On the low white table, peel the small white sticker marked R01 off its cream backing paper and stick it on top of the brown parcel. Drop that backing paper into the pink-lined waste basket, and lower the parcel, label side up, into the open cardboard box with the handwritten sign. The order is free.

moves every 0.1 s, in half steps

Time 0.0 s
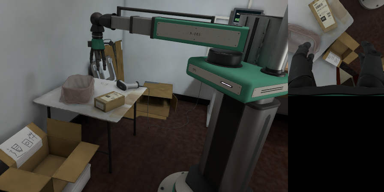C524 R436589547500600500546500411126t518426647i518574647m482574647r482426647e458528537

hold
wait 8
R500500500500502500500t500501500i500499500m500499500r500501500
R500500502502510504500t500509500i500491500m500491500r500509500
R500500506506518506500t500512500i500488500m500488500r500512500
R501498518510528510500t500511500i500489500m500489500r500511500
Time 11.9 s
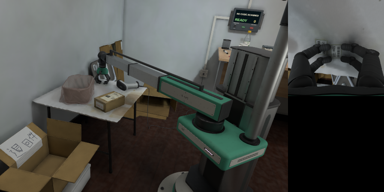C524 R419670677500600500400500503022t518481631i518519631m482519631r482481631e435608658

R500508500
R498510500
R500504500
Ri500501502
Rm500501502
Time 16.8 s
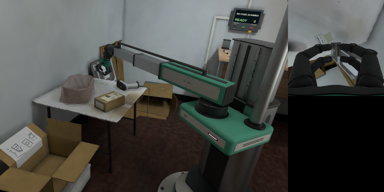C524 R420643672471589534414460531016t518484631i518516631m482518631r482482631e454588632

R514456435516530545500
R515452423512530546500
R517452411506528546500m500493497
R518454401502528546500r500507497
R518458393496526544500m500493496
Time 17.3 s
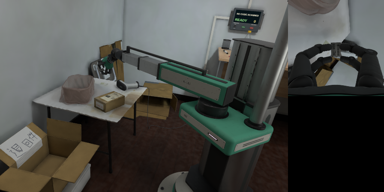C524 R423630651449568553450427546016t518484631i518516631m482518631r482482631e472588600

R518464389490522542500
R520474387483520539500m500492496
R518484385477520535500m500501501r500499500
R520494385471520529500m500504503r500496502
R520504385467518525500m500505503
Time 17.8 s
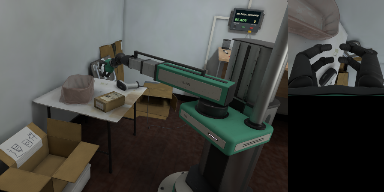C524 R427624622439558555485424563016t518484631i518516631m482512628r482487629e484588569

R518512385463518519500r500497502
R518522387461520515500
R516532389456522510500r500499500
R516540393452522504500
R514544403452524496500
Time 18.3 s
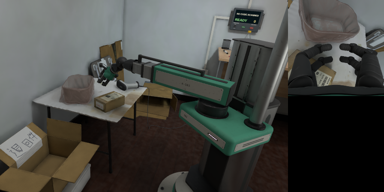C524 R433631588441569542512456589016t518484631i518516631m482516631r482484631e490588548

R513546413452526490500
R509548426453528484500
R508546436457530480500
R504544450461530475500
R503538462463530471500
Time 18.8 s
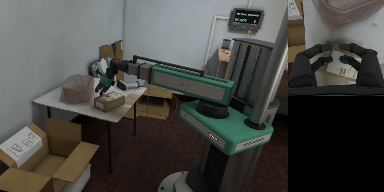C524 R436642569459588525532488594016t518484631i518516631m482516631r482484630e481588541

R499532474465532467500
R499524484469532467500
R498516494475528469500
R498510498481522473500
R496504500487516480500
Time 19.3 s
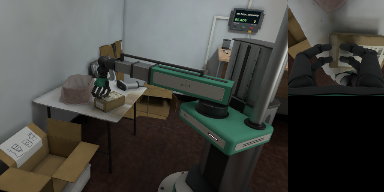C524 R437649563491599505556501583016t518484631i518516631m482516631r482484630e463588549

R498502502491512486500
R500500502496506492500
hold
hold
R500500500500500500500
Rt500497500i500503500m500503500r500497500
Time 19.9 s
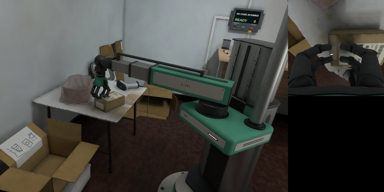C524 R437650563500600500563500578016t518484631i518516631m482516631r482483630e458588551

R500500500504506508500t500493500i500507500m500507500r500493500
R502498500509512518500i500507500
R504494502513520530500
R502486508515528537500
R501478520516532541500
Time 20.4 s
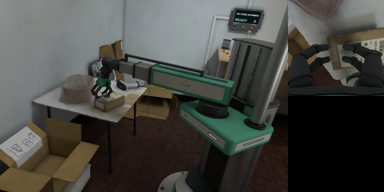C524 R436647565477597512575509566031t518477631i518523631m482523631r482477630e470588546

R499472536516532543500
R498466554514532544500
R495462570512534542500
R491462588507536538500
R488466603503536534500
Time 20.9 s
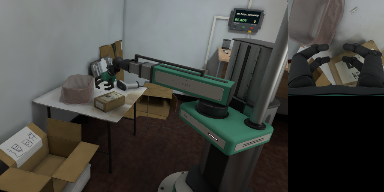C524 R434638584451580534584534541031t518477631i518524631m482523631r482477630e485588548

R486476613497536526500
R486488615491534518500
R486502615484534509500
R486516615480534501500
R484528609474536493500
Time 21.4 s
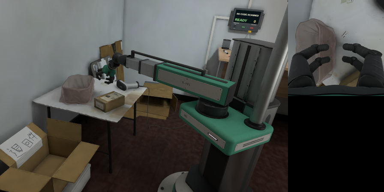C524 R431638616455581539588546506031t518477631i518524631m482523631r482477630e479588573

R486536601468536487500
R487538583463534481500
R490538566461534477500
R492532548463532475500
R493524534465530473500
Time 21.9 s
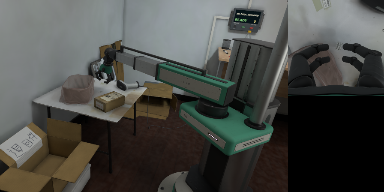C524 R429648634482597518590523464031t518477631i518524631m482523631r482477630e460588604

R495516518469526475500
R496510508475522479500
R498504502481516483500
R498502500487510486500
hold
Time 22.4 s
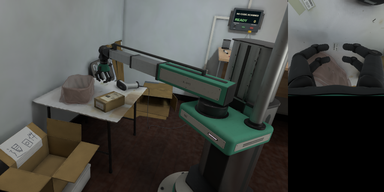C524 R428650636500600501585500448031t518477631i518524631m482523631r482477630e447588618

R500500500498502498500
hold
hold
hold
R500508500e500508500
R500524500e500524500
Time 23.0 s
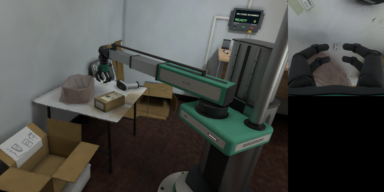C524 R429651636500600500585500447031t518477631i518524631m482523631r482477630e446589618

R500540500e500538500
R500552500e500544500
R500556500e500544500
R500556500e500544500
R500554500e500544500
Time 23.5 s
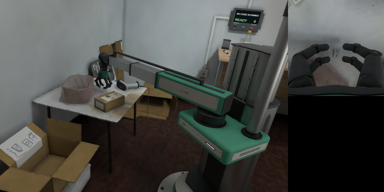C524 R429663636500600500585500447031t518477631i518524631m482523631r482477630e446600618

R500544500e500544500
R498528500e500528500
hold
R500498500
hold
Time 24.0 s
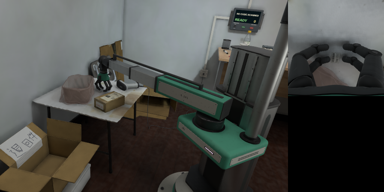C524 R428668636500600500585500447031t518477631i518524631m482523631r482477630e446607618

hold
R492500488500502500500
R483500477500504500500
R481500475500506500500
R485500481500506502500
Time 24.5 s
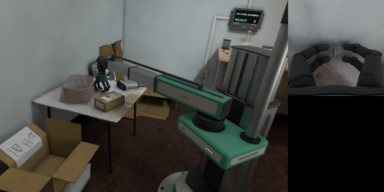C524 R425668632500600500583500444031t518477631i518524631m482523631r482477630e444606615

R492500488
hold
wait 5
R500502500
R500506500
R500508500
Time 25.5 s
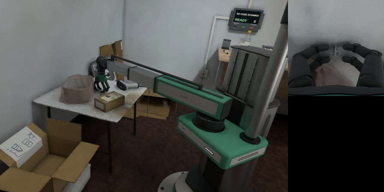C524 R425668631499600500583501444031t518477631i518524631m482523631r482477630e443607614

R500508500
R500508500
R500508500
R498510500
R498512500m500501501
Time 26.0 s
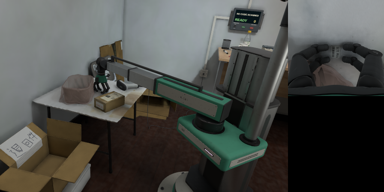C524 R425670631499600500583501444030t518477630i518523629m482523629r482477630e443609614

R500502500e500498500
Rt500500502m500501503r500500502
Rt500500503i500501504r500500503
Ri500501503m500502503
hold
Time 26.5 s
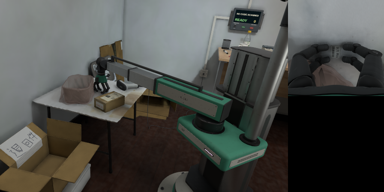C524 R425670631499600500583501444030t518477630i518523630m482523630r482477630e443609614

Rt500504501i500496502m500496502r500504501
Ri500496501m500496501
Ri500496501m500496501r500505501
Rt500503501i500496501m500496501r500504501
R498502502
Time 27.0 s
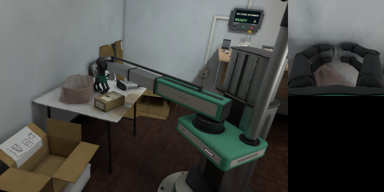C524 R425670630499600500583501444021t518481630i518518630m482518630r482482630e443609613

Rr500502501
Rt500498500i500499500m500499500r500501500
Rt500501499i500496498m500495498r500505498
Rt500502499i500495498m500494498r500506498
Ri500495499
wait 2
R498500500
R498490500e498488500
R498480500e500480500
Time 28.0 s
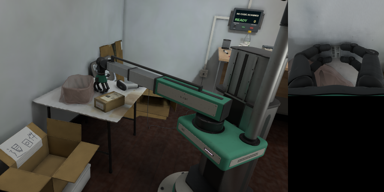C524 R425669631499600500583501444020t518481630i518517630m482518630r482482630e443608614

R500480500t500503499i500495498m500494498r500507498e500480500
hold
hold
Ri500494498
hold
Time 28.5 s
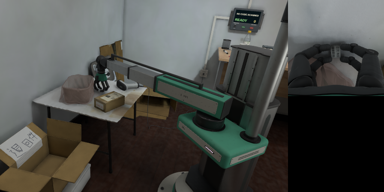C524 R425667631499600500583501444020t518481630i518517630m482517631r482482631e443605614

hold
hold
hold
R518500505
R536500509500498500500
R538498509
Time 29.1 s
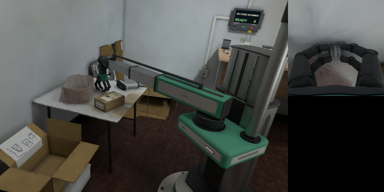C524 R428667631499600500583501444020t518481631i518517630m482517631r482482631e447605614

R528500507500498498500
R516500503
hold
hold
hold
hold
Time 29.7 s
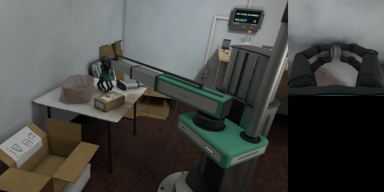C524 R432667632500600500584500445020t518481631i518517630m482517631r482482631e450605615

R500494500
R500482500e500482500
R500466500e500468500
R500454500e500458500
R500446500e500456500
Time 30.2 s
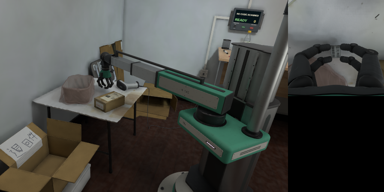C524 R432659632500600500584500445020t518481631i518517630m482517631r482482631e450599615

R500444500e500456500
R500446500e500456500
R500456500e500456500
R500474500e500474500
hold
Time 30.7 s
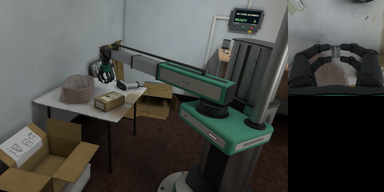C524 R432649632500600500584500445020t518481631i518517630m482517631r482482631e450588615

hold
R500500500508492508500
R502498498517484515500
R504492490525476523500
R503484482533468527500
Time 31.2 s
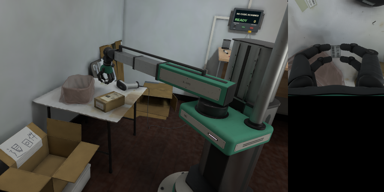C524 R432649632489599511588515456020t518481631i518517630m482517631r482482631e457588608

R507476466537466527500
R508468450539464525500
R507464430539462523500
R507462412539460519500
R508466394534460513500
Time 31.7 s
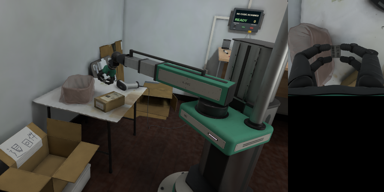C524 R433639614458583537590544504020t518481631i518517630m482517631r482482631e476588578

R508474382528460505500
R505490378520460495500
R506506380513458485500
R506520384505458476500
R504532392499458466500
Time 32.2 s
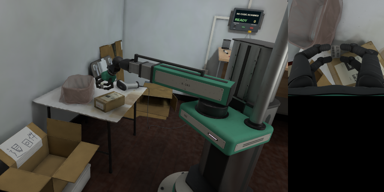C524 R435640580455584530585530544020t518481631i518517630m482517631r482482631e484588550

R501538410493460460500
R499538430488462456500
R498534452484464455500
R497526468482466457500
R497516484485470463500
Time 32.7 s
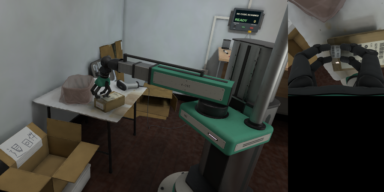C524 R435649564485598508571505570020t518481631i518517630m482517631r482482631e468588547

R498508496487476468500
R498504500489484476500
R498502502491490484500
R500500502496494492500
R500500500498498498500
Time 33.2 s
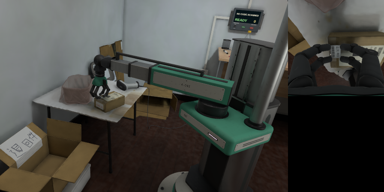C524 R436649564500600500562500578020t518481631i518517630m482517631r482482631e457588552

hold
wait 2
R498502500
hold
R500504500
hold
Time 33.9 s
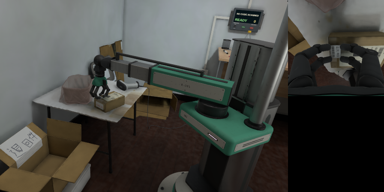C524 R435650564500600500562500578020t518481631i518517630m482517631r482482631e457588552

R500506502
R500506502
R500508500
R500508500
R500508500
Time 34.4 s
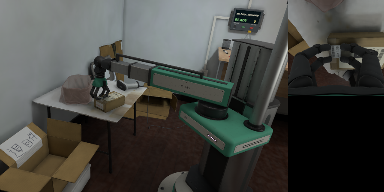C524 R435652564500600500562500578020t518481631i518517630m482517631r482482631e457590552

R500508500
R500510500
R500500500e500498500
hold
hold
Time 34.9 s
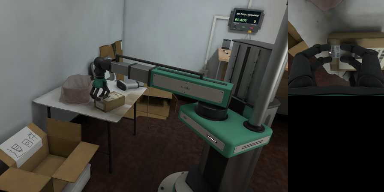C524 R435653564500600500562500578020t518481630i518517630m482518631r482482631e457591552

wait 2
Ri500495498r500506498
Rt500501499i500498499m500498499r500502499
Rt500499500i500501500m500501500r500499500
Rt500498500i500502500m500502500r500498500
Rt500496500i500504500m500504500r500496500
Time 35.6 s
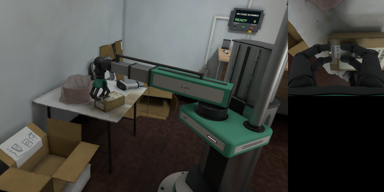C524 R435653564500600500562500578021t518480630i518518630m482518630r482481631e457591552

Rt500496500i500504500m500504500r500495500
Ri500504500m500504500
Ri500502500
Rr500498501
Rr500498501
hold
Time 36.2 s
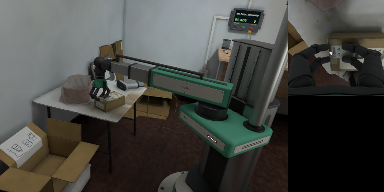C524 R435653564500600500562500578030t518476630i518522630m482523630r482477630e457591552

hold
hold
hold
hold
R500498500
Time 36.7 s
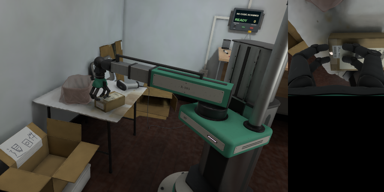C524 R435653564500600500562500578030t518476630i518522630m482523630r482477630e457591552

R500494500r500498501
R500492500i500501500r500499501
R500494500r500501500
hold
Rt500501500
Rr500501499
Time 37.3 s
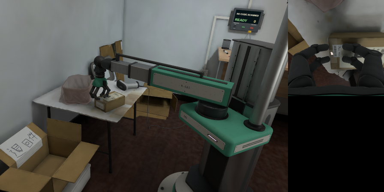C524 R435651564500600500562500578030t518477630i518523630m482523630r482476631e457590552

hold
Rt500504500i500496500m500496500r500505499
Rt500505500i500495500m500495500r500505500
Rr500505500
Rt500503500i500495500m500495500r500505500
Ri500496500m500496500r500504500
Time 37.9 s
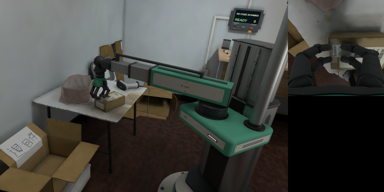C524 R435651564500600500562500578019t518482630i518518630m482518630r482483630e457590552

Rt500502500
Rt500499500
Rt500503498i500494497m500494497r500506497
Rt500501500i500499500m500499500r500502500
Rt500504499i500495498m500495498r500505498
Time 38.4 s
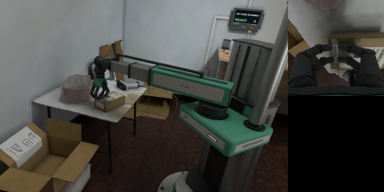C524 R435651564500600500562500578011t518485630i518512629m482512629r482488629e457590552

Rt500501502i500502502m500502502r500497502
Rt500500501r500497501
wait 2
Ri500501500m500501500
R500502500
R500504500
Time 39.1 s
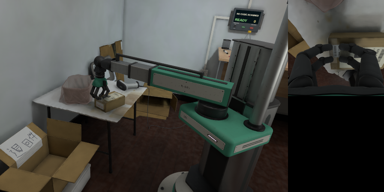C524 R435652564500600500562500578013t518485631i518514631m482514631r482485630e457590552

R500506500
R500508500
R500508500
R500508500
R500500500
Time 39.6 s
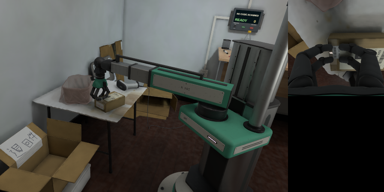C524 R436653564500600500562500578012t518486630i518514629m482514629r482485630e457592552

Rr500500501
Rt500500501m500501502
Ri500501502
hold
hold
R500496500
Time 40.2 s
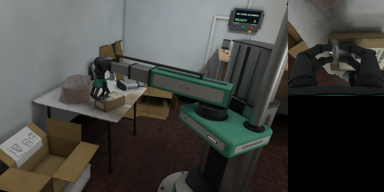C524 R436653564500600500562500578012t518486631i518514630m482514630r482485630e457591552

R500488500e500488500
R500482500e500484500
Ri500500499
Rm500500499
hold
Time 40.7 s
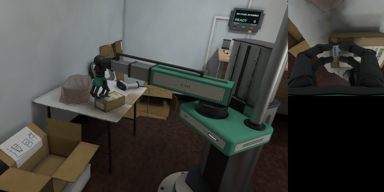C524 R436650564500600500562500578013t518486631i518515631m482515631r482485631e457589552

hold
Rt500495500i500505500m500505500r500495500
hold
hold
hold
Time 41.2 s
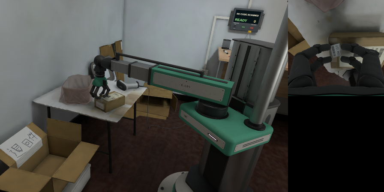C524 R436650564500600500562500578022t518481631i518519631m482519631r482481631e457589552

hold
hold
hold
hold
hold
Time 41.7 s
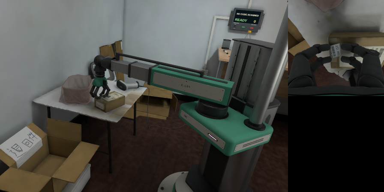C524 R436650564500600500562500578023t518480631i518519631m482520631r482480631e457589552

hold
hold
hold
Rt500506500i500495500m500495500r500505500
hold
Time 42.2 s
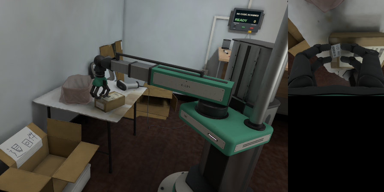C524 R436650564500600500562500578020t518482631i518518631m482519631r482481631e457589552

Rt500501500i500498500m500498500r500502500
Rt500502498i500496498m500496498r500504498
Rt500499500i500499500m500498500r500502500
Rt500500499i500497499m500497499r500503499
Rt500500501i500500501m500500501r500500501
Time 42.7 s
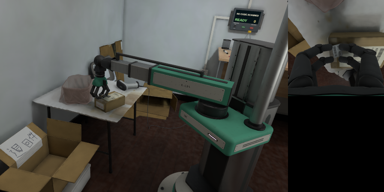C524 R436650564500600500562500578013t518485630i518514630m482514630r482486630e457589552

Rt500502499i500498499m500498499r500502499
Rt500501501i500501501m500501501r500499501
hold
hold
hold
